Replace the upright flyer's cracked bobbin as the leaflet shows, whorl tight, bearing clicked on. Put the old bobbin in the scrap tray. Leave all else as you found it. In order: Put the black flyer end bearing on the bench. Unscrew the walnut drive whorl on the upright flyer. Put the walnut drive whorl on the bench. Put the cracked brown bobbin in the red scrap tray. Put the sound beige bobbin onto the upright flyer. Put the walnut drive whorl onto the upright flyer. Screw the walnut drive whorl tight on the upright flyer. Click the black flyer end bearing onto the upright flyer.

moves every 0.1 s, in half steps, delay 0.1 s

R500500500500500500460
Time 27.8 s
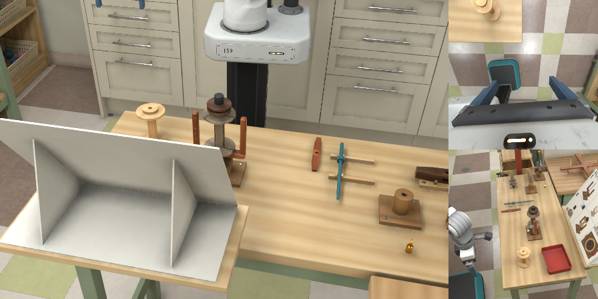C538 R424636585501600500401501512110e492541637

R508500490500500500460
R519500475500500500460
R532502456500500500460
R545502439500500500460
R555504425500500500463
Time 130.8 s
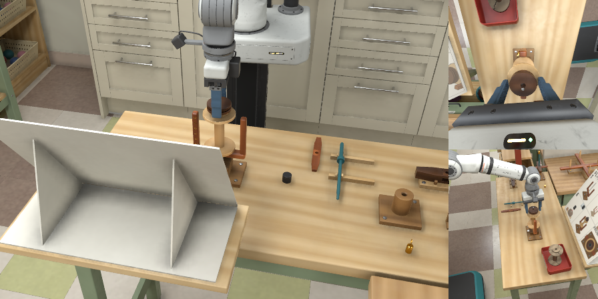C538 R492658493500600500494500600063e503568580

R500500500502390499500
R500498500500390500500
R501498502500388500500
R501498502501388502500
R498500501501388502500
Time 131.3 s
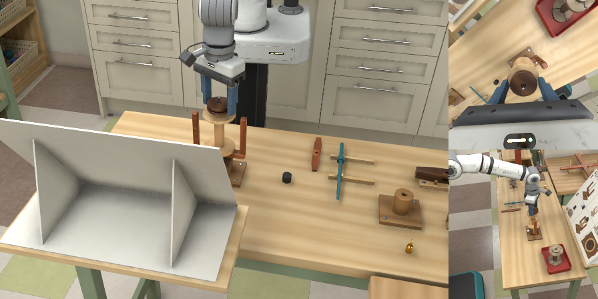C538 R493658493500600500413500549063e502568580

R500500500500388500500
R500500500500388500500
R500500500500390500500
R500500500501390502500
R500500500501388502500
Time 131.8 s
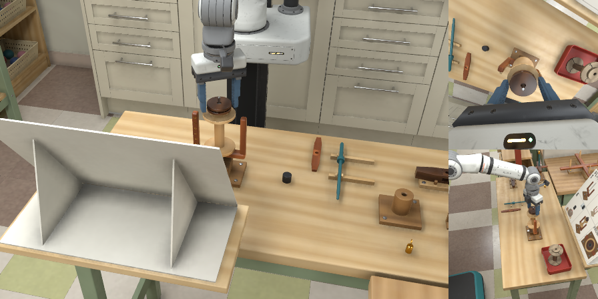C538 R493658493500600500411500454063e502569580

R501498502500388500500
R501500502500388500500
R498500501500388500500
R500500500501388502500
R500498500501390502500
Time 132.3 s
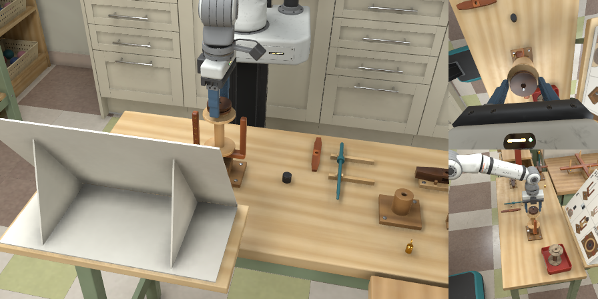C538 R492658493500600500490500400063e502569580

R500498500500390500500
R498500501500388500500
R498500501500396500500
R501500502500432500500
hold
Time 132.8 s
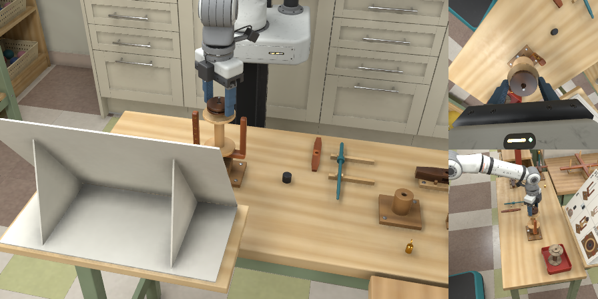C538 R492658493500600500575500434063e502568580

R500500500500496500500
R500498500500500500460
R500500500500500500460
R500500500500500500460
R500500500500500500460
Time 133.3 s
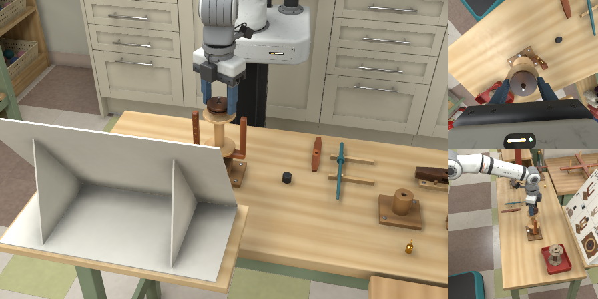C538 R493658493500600500578500438054e502568580

R500500500500500500490
R500500500500500500490
R500500500500500500490
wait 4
R500500500500544500500
R500500500500586500500
R500500500500606500500
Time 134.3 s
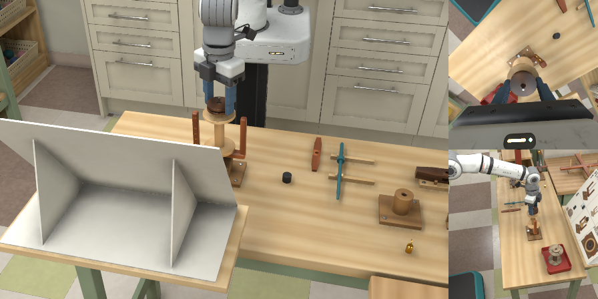C538 R493658493500600500557500418054e502568580

R500500500500606500500
R500500500500606500500
R500500500500606500500
R500500500499606498500
R500500500497608499500
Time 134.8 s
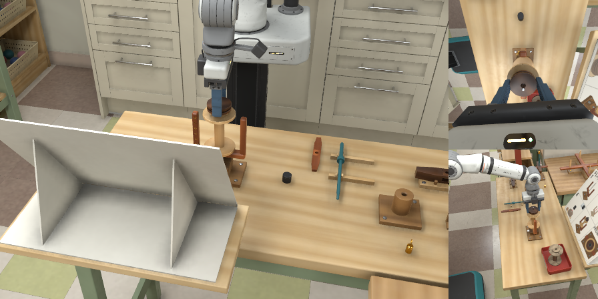C538 R493658493500600500467500406054e502569580

R500500500498608501500
R500500500500606500500
R500500500500606500500
R500500500498606501500
R500500500498608501500
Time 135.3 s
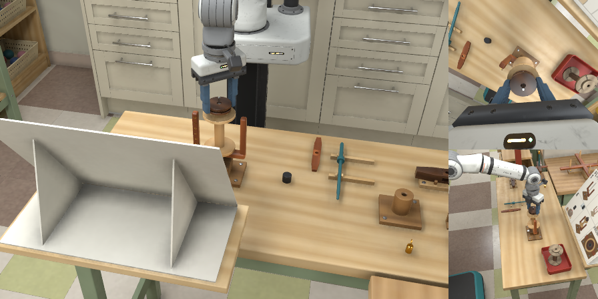C538 R492658493500600500404500472054e502569580

R501500502498608501500
R501500502498606501500
R501500502498606501500
R501500502498606501500
R501500502500608500500
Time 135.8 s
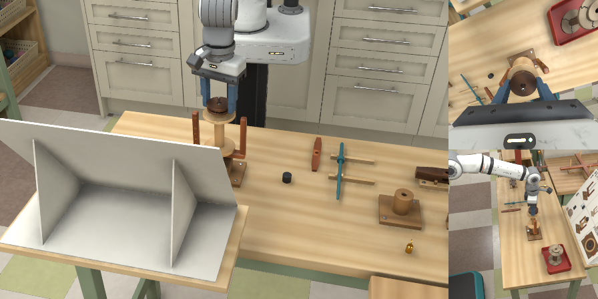C538 R492658493500600500422500562054e502569580

R501500502500608500500
R501500502500606500500
R501500502500606500500
R501500502500604500500
R501500502500588500500
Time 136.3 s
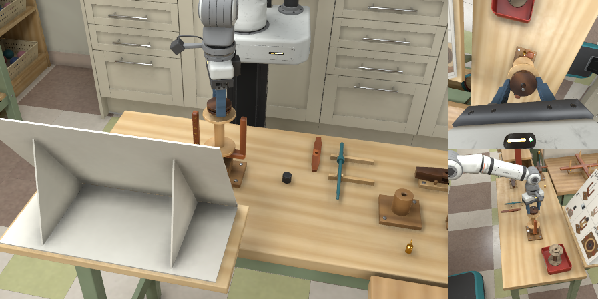C538 R492658493500600500505500600054e502569580

R500500500498564501500
R500500500498536501500
hold
hold
hold
